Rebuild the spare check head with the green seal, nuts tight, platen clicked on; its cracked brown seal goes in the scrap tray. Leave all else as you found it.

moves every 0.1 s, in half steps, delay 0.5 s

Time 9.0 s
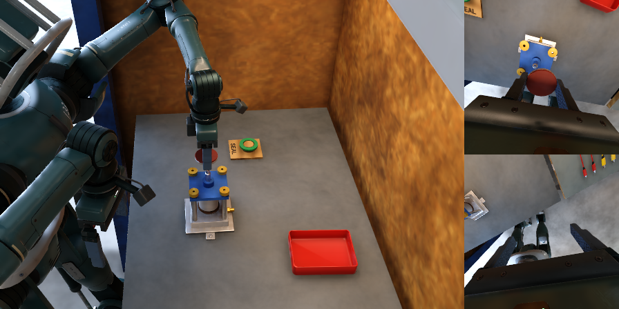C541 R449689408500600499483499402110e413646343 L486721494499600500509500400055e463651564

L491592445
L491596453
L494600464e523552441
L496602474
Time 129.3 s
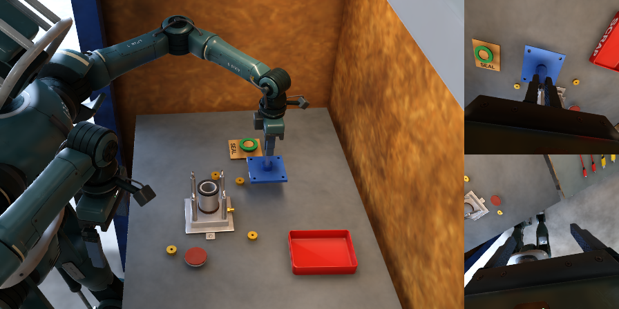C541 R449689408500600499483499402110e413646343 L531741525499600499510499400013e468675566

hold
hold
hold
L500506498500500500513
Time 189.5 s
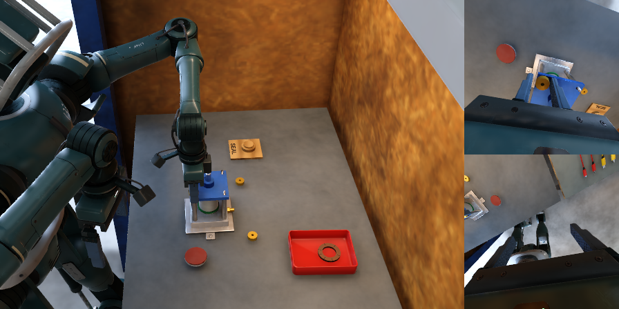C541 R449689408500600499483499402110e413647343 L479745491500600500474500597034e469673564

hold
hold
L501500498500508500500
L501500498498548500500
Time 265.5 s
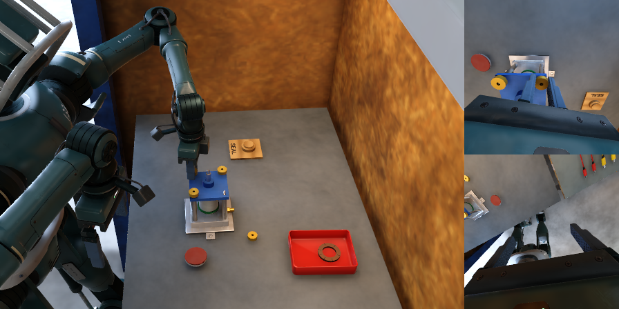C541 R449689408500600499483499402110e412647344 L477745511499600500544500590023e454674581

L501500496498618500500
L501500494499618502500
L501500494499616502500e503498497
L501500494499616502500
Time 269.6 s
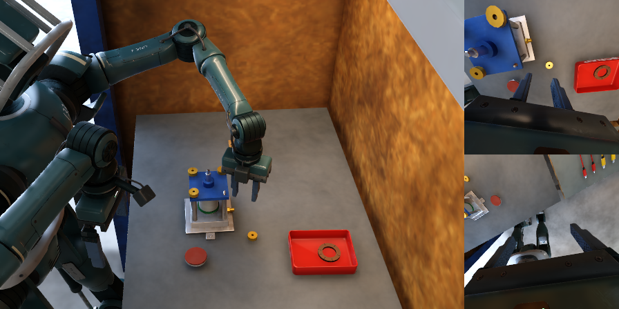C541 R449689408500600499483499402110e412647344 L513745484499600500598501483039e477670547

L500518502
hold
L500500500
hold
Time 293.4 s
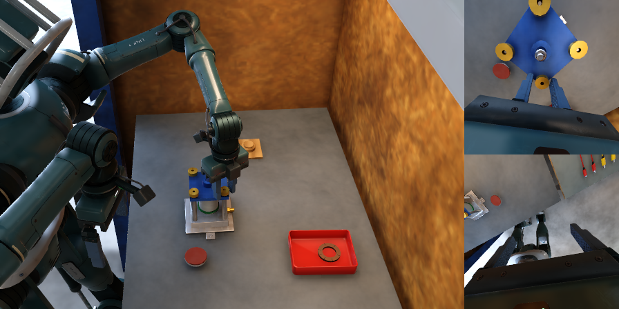C541 R449689408500600499483499402110e413646343 L498745493499600499560501580034e471665559

L500500500502386500500
L500500500502386500500
L500500500500386500500
L500500500500386500500e499488496
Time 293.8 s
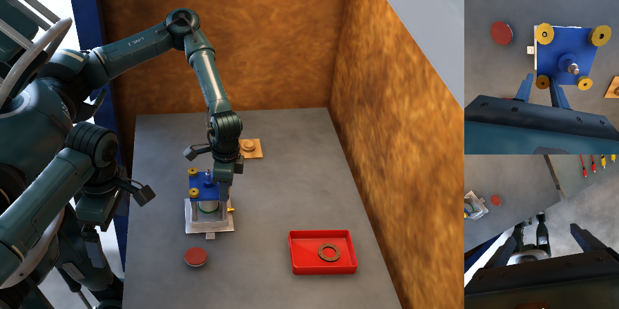C541 R449689408500600499483499402110e413646343 L498745493499600499490501599034e471664558

L500500500500410500500
L500500500500456500500
hold
L500500500
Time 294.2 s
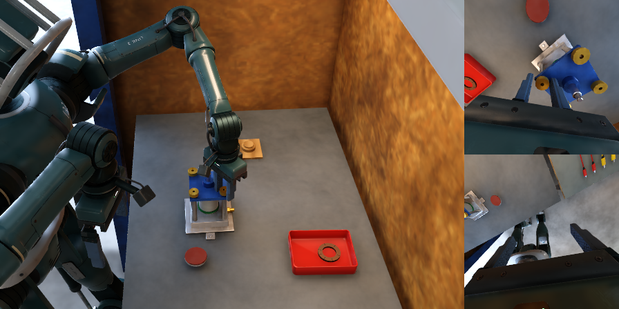C541 R449689408500600499483499402110e413646343 L498745493500600499419500559034e471662557

hold
L500500500500500500466
L500500500
hold
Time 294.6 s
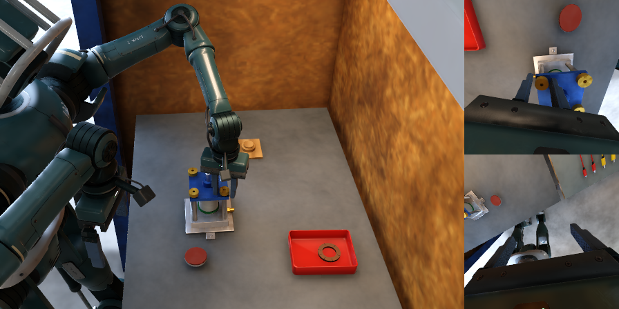C541 R449689408500600499483499402110e413646343 L498745493499600499402500522034e471660557

hold
hold
hold
L502500500500526500500
L502500500500572500500
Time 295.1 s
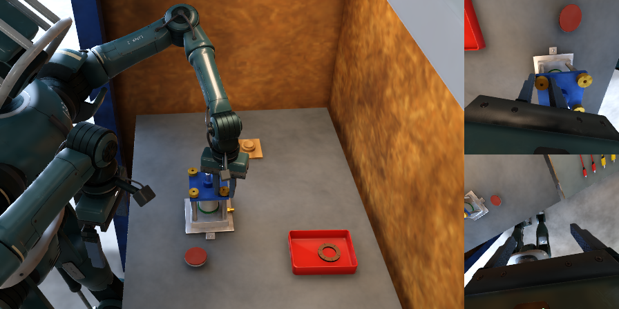C541 R449689408500600499483499402110e413646343 L498745493499600499402499522024e471660557

L502500500500604500500
L502500500500614500500e500506502
L502500500500616500500
L504500499500616500500
L503500497498616500500
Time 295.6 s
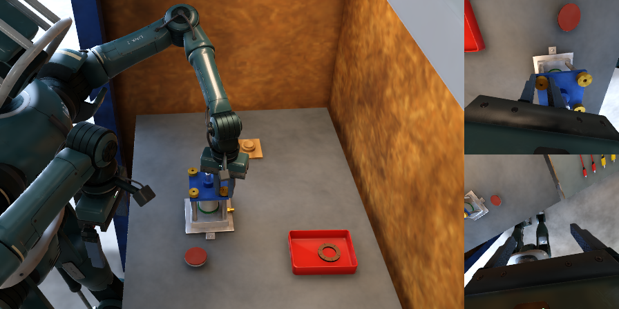C541 R449689408500600499483499402110e413646343 L498745493499600499406500535023e471661557

L503500497498618500500e500506502
L503500497498618500500
L503500495498618500500
L503500495498618500500
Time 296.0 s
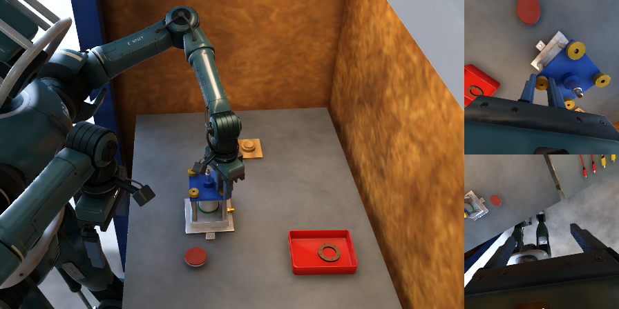C541 R449689408500600499483499402110e413646343 L498745493499600500463500593023e471663558

L503500495498616500500e501504498
L503500493498616500500
L503498493498618500500
L503498493499618502500
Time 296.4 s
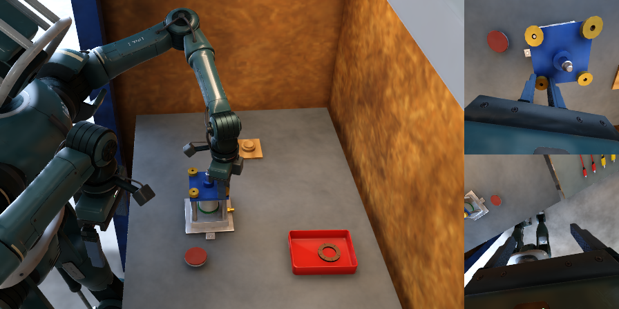C541 R449689408500600499483499402110e413646343 L498745493499600500546500589023e471665559

L501498494499618502500e500504502
L501498494499618502500
L501498494499616502500
L499498494499616502500
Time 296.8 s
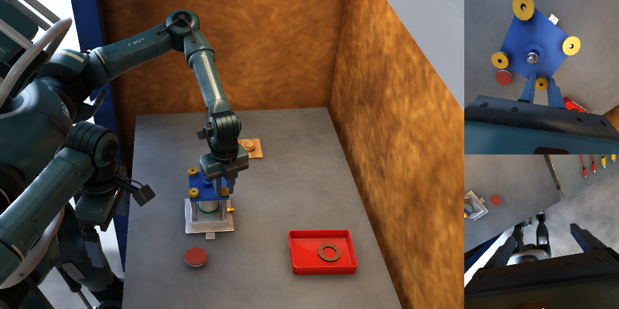C541 R449689408500600499483499402110e413646343 L498745494500600501597500523023e471666559

L499498494499618502500e500502500
L499498494499592502500
L497498495499548502500
hold
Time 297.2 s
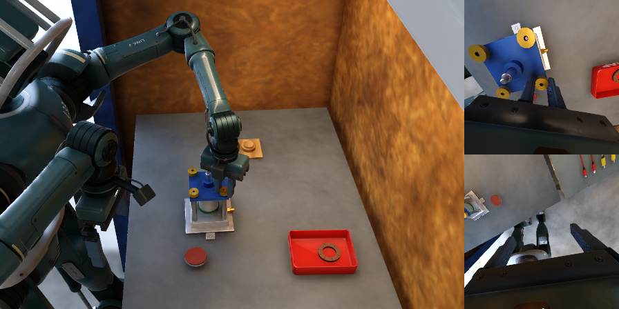C541 R449689408500600499483499402110e413646343 L499745494500600500581500441023e471667560

hold
L497498497500544500500
L497498497500576500500
L497498497500558500500
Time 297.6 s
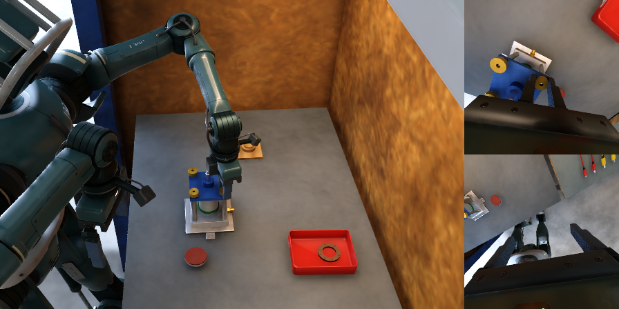C541 R449689408500600499483499402110e413646343 L499745493500600500524500403023e471668560

L499498496500526500500
hold
hold
L499498496498504500510
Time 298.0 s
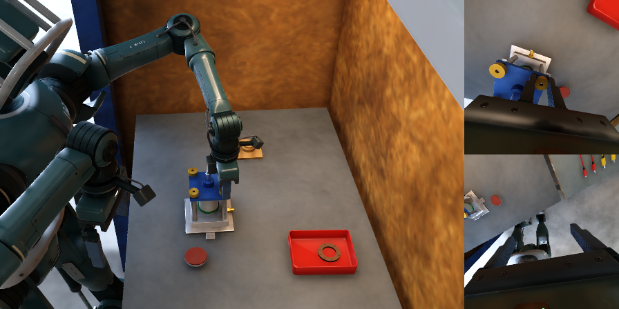C541 R449689408500600499483499402110e413646343 L499745493500600500504500400024e471669560

hold
L500500500
hold
L500496502
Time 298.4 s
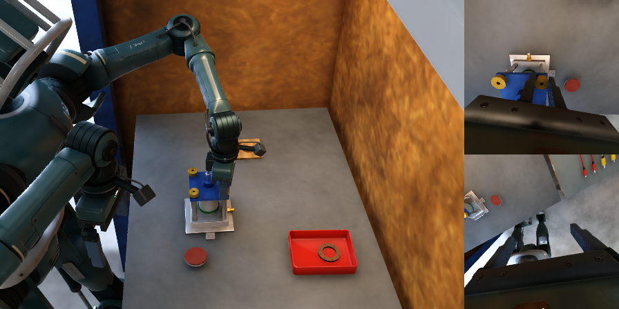C541 R449689408500600499483499402110e413646343 L498745493500600500487500401024e471669560

L500476500
L500456500e494474501
L500466500e497478497
Le500492498
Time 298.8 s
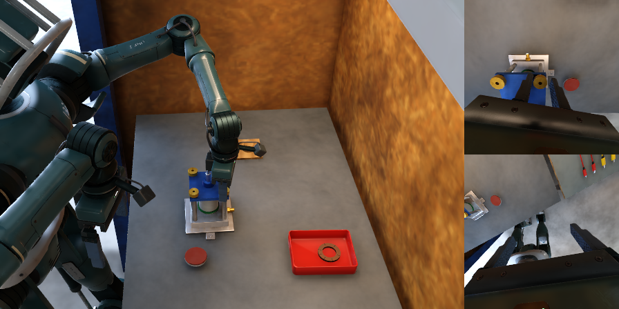C541 R449689408500600499483499402110e413646343 L498745493500600499485499401034e471669560

L500500500
hold
L500496500500500500540
L497478497500498500540
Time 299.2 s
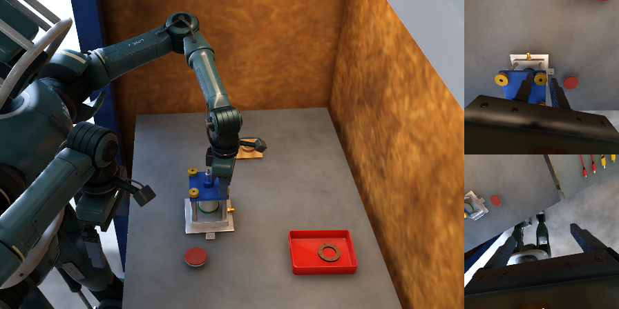C541 R449689408500600499483499402110e413646343 L498739493500600499485499401034e470665561

L493464489500494500540
L480476466500492500500
L466500442500490500500
L456526426502488500500
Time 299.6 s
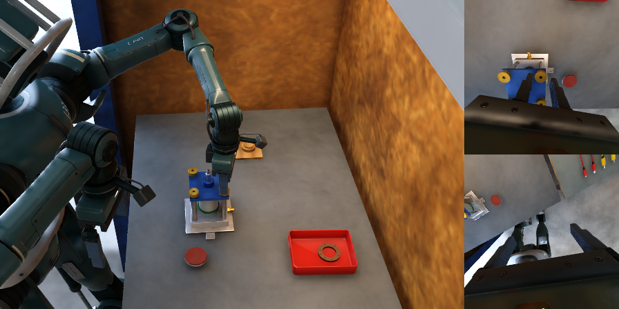C541 R449689408500600499483499402110e413646343 L498738493500600499485499401034e470665561

L455546422500488500500
L456562426500490500500e533522429
L460572433498490500500e528526428
L466584444498488500500
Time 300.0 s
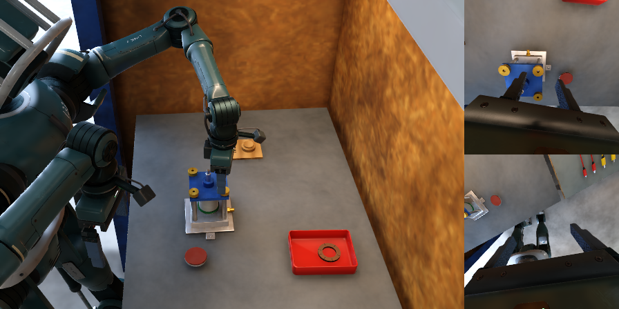C541 R449689408500600499483499402110e413646343 L495734488500600499490499401068e472663557

L473588457500488500500
L483584473500488500500
L491568486498490500500
L497540495
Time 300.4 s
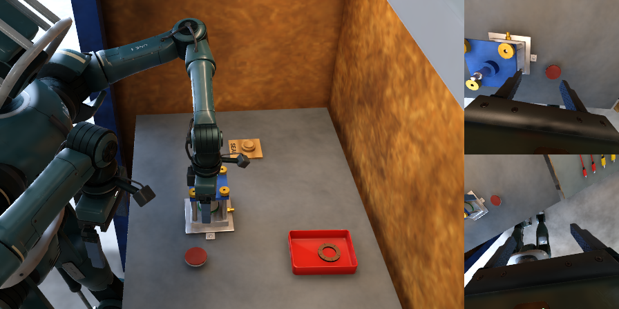C541 R449689408500600499483499402110e413646343 L486744472500600500498500400076e479667542

L500512498500498498500
hold
hold
hold
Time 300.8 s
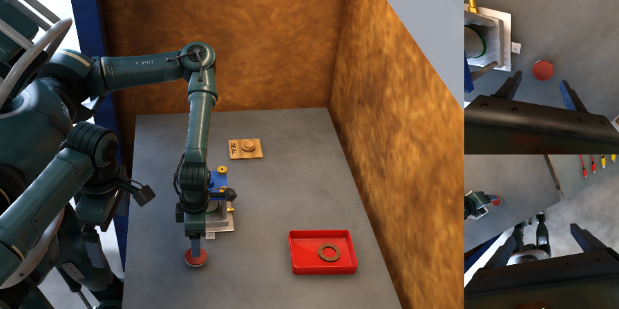C541 R449689407500600499483499402110e413646343 L481762464499600500507500400076e482677532

hold
L500508500
L500518500
L498536500
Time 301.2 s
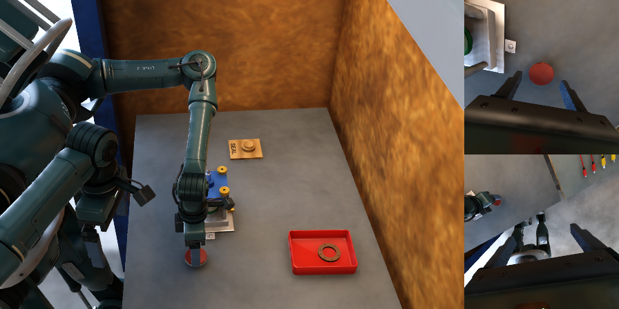C541 R449689408500600499483499402110e413646343 L481765463500600500509500400076e482678532

L498546500
L500536500
L500520500
hold
hold
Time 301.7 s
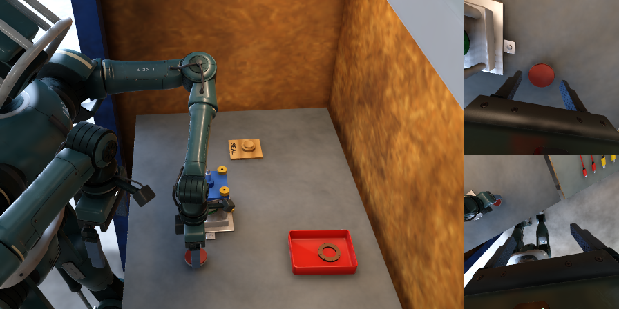C541 R449689408500600499483499402110e413646343 L481769464500600500509500400076e482680531

hold
L500500500500500500460
L500500500500500500460
L500500500500500500460
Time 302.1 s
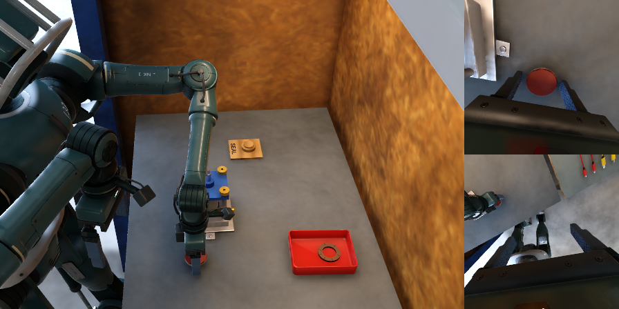C541 R449689408500600499483499402110e413646343 L480775464500600500509500400076e482683530

L500500500500500500460
L500500500500500500460
L500500500500500500490
L500500500500500500490
L500500500500500500490
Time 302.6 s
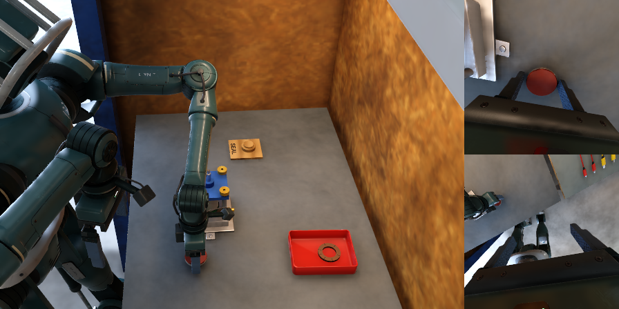C541 R449689408500600499483499402110e413646343 L480775464500600500509500400056e482683530

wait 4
L500482500
L500460502
L501434504e497456515
L502416510e495442522
L505406519
L507404529500500502500
